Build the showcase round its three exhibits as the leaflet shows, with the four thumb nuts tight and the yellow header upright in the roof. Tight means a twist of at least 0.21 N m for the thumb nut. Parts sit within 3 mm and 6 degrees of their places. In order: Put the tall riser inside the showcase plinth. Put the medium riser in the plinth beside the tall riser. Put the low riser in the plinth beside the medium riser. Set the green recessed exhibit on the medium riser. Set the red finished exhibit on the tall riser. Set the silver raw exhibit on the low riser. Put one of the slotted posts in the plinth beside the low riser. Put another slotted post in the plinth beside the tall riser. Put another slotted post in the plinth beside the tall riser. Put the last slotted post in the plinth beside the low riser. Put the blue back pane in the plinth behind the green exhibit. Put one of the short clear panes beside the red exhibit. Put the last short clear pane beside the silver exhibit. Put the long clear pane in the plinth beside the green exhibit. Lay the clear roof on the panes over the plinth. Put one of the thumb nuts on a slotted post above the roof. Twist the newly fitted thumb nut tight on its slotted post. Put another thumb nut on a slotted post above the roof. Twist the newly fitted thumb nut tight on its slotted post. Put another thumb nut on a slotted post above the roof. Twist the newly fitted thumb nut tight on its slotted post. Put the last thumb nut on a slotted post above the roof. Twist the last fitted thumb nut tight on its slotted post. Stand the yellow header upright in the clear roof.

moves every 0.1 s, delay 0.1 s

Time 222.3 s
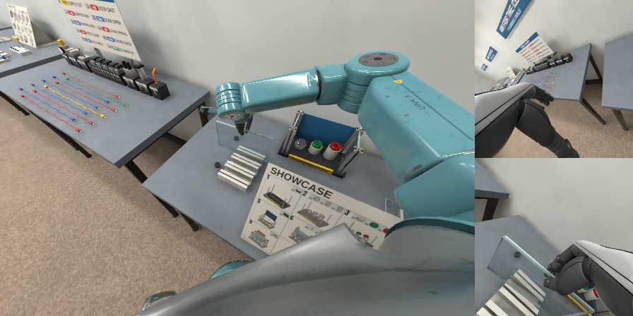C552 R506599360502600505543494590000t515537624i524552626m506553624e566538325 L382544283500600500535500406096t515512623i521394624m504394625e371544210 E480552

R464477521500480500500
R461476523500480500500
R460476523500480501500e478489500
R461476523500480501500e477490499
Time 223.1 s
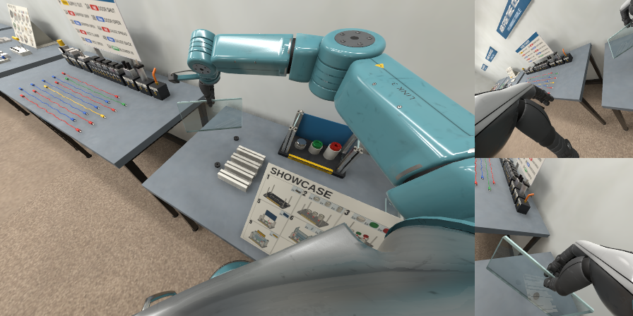C552 R475580378500600505487495599000t515537624i524552626m506553624e549530325 L382544283500600500535500406096t515512623i521394624m504394625e371544210 E480552

R466479520500483501500
R473484516500486501500
R480488512501490500500
R489494507501494500500
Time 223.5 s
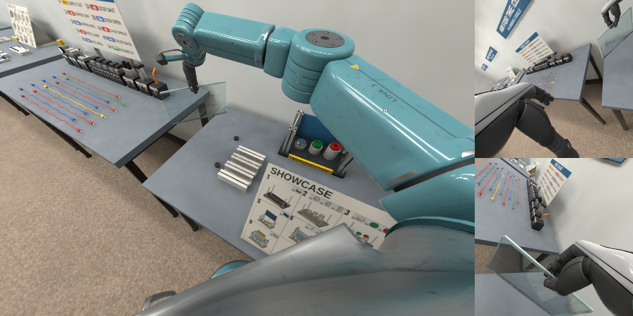C552 R461572386498600504464496593000t515537624i524552626m506553624e532529320 L382544283500600500535500406096t515512623i521394624m504394625e371544210 E480552

hold
hold
hold
R500499500
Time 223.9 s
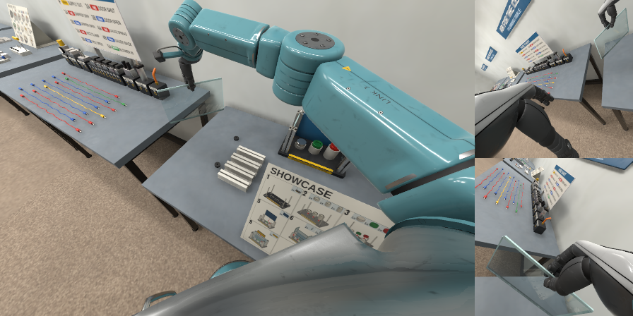C552 R460571386498600504462495592000t515537624i524552626m506553624e530529320 L382544283500600500534500406096t515512623i521394624m504394625e371544210 E480552

B500500498
B500501490
B501503480
B502505470
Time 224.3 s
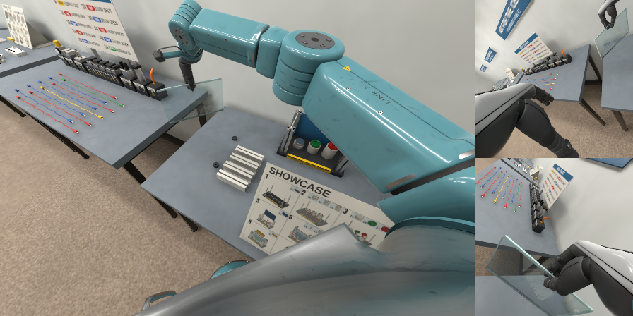C552 R460571386498600504462495592000t515537624i524552626m506553624e529529320 L382544283500600500535500406096t515512623i521394624m504394625e371544209 E480552

B503506460
B504507451
B504508443
B505509436
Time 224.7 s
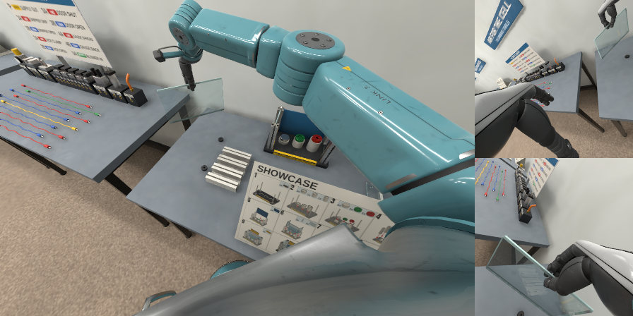C552 R460571386498600505462495592000t515537624i524552626m506553624e528529320 L382544283500600500534500406096t515512623i521394624m504394625e371544207 E480552

B505510431
B505510426
B506511423
B506511421
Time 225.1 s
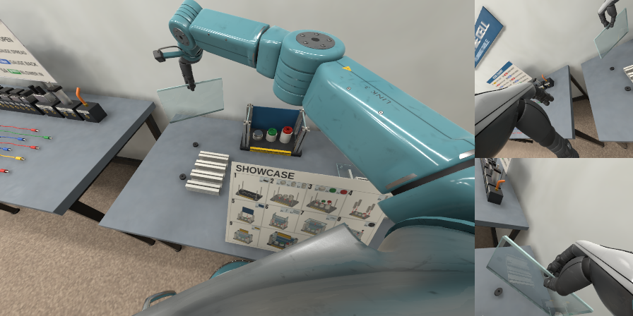C552 R460571387498600505462495592000t515537624i524552626m506553624e530529320 L382544283500600500534500406096t515512623i521394624m504394625e371544210 E480552

B506511421
B506511422
B506511424
B505510428
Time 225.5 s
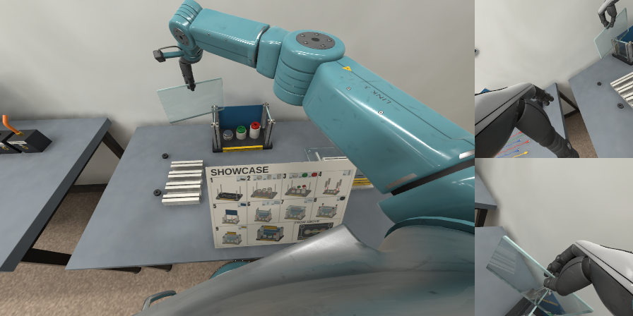C552 R460571386498600504462495592000t515537624i524552626m506553624e528529320 L382544283500600500535500406096t515512623i521394624m504394625e372544206 E480552

B505509434
B504509440
B504508447
B503506456
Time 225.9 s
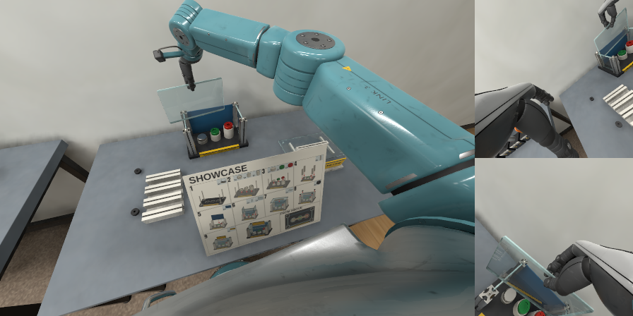C552 R460571386498600504462495592000t515537624i524552626m506553624e529529320 L382544283500600500535500406096t515512623i521394624m504394625e371544207 E480552

B502505465
B501504475
B501502485
hold
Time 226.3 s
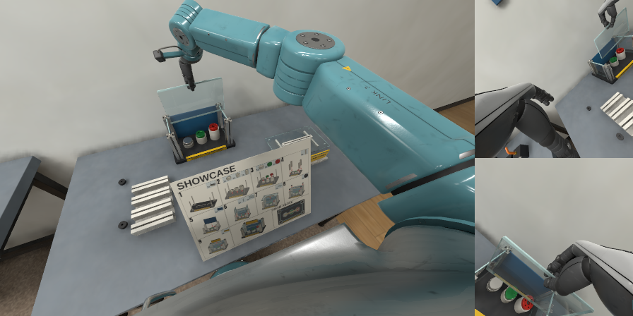C552 R460571386498600504462495592000t515537624i524552626m506553624e530529320 L382544283500600500535500406096t515512623i521394624m504394625e371544209 E480552

hold
hold
Rt501516494
hold
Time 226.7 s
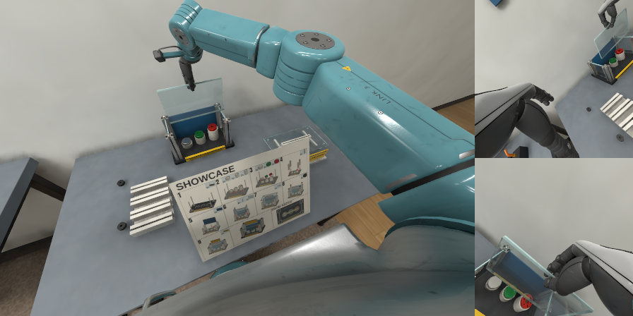C552 R460571386498600504462495592000t515537624i524552626m506553624e530529320 L382544283500600500535500406096t515512623i521394624m504394625e371544210 E480552

hold
R500501493500499500500
R501503485
R502506480500498500500
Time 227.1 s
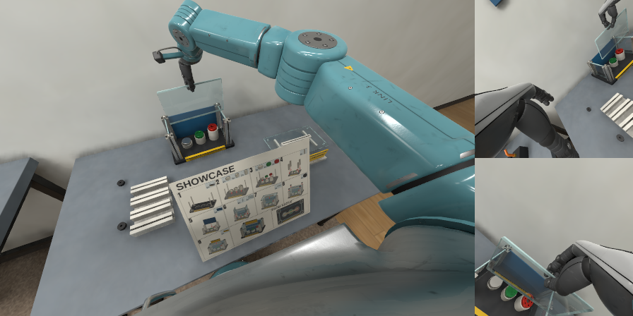C552 R460572384498600504461495592000t514537624i524551626m506553625e531529320 L382544283500600500535500406096t515512623i521394624m504394625e371544210 E480552

R502508479
R501511485499499500500
R500512492
R500509497
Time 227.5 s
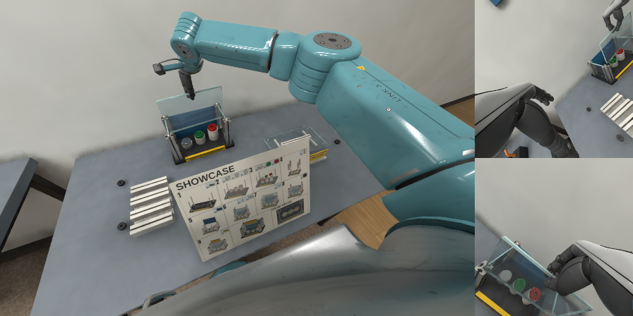C552 R461575378498600504460495591000t514537624i524551626m506553625e538530323 L382544283500600500535500406096t515512623i521394624m504394625e371544210 E480552

hold
hold
hold
hold
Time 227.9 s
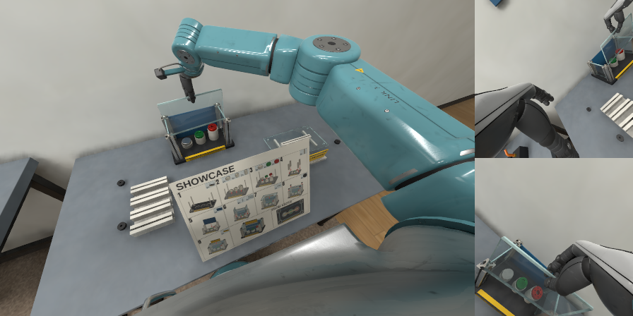C552 R461577377498600504460496591000t514537624i524551626m506553625e539531323 L382544283500600500535500406096t515512623i521394624m504394625e371544210 E480552

hold
R501500500501501500500
R501501500502503501500
R501501499503505501500
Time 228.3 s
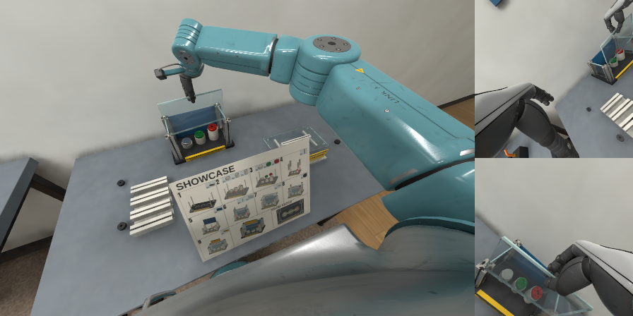C552 R461577377498600505461495592000t514537624i524551626m506553625e539531323 L382544283500600500535500406096t515512623i521394624m504394625e371544210 E480552

R500501499502505501500
R500500500501503500500t503516494i498490496m500494497
hold
hold
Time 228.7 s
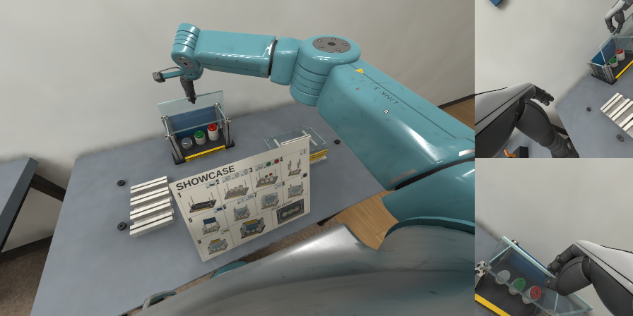C552 R461578377497600508466492594000t515537624i524551626m506553625e539532323 L382544283500600500535500406096t515512623i521394624m504394625e371544210 E480552

hold
hold
R500500499
R500500499499501499500
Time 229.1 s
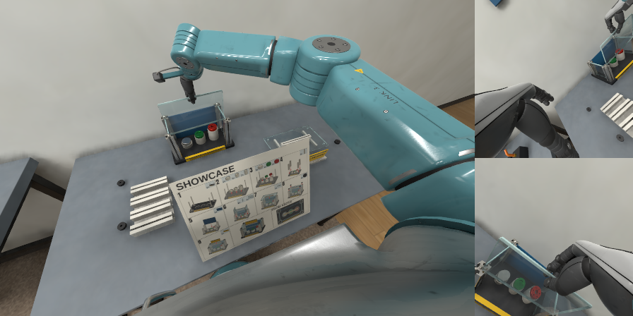C552 R461578377497600508466492594000t515537624i525551626m506553625e539532323 L382544283500600500535500406096t515512623i521394624m504394625e371544210 E480552

hold
R499500500
R500501500
R500502500
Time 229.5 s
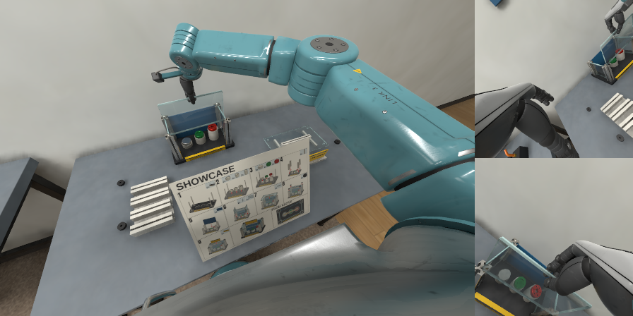C552 R461578377498600507466493594000t515537624i525551626m506553625e538532323 L382544283500600500535500406096t515512623i521394624m504394625e371544210 E480552

R501503500
R500503500
R500502500
hold
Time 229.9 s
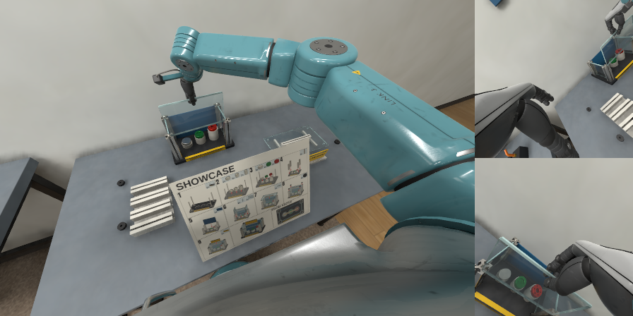C552 R461580377498600507466493594000t515537624i525551626m506553625e538532323 L382544283500600500535500406096t515512623i521394624m504394625e371544210 E480552

Rt503517494i496490496
hold
hold
R500500501500501500500
R500500501500502500500
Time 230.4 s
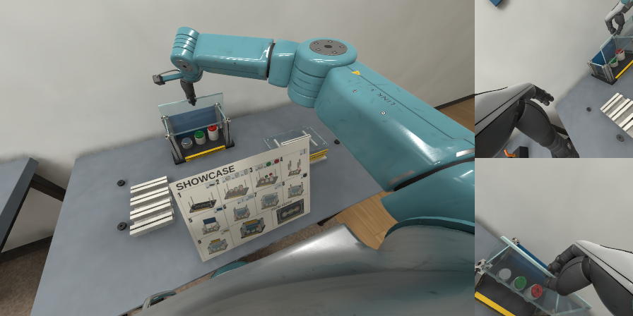C552 R461580377498600507466493594000t515537624i524551626m506553625e538533323 L382544283500600500535500406096t515512623i521394624m504394625e371544210 E480552

R499500501
R499499501500502500500
R499499501
hold
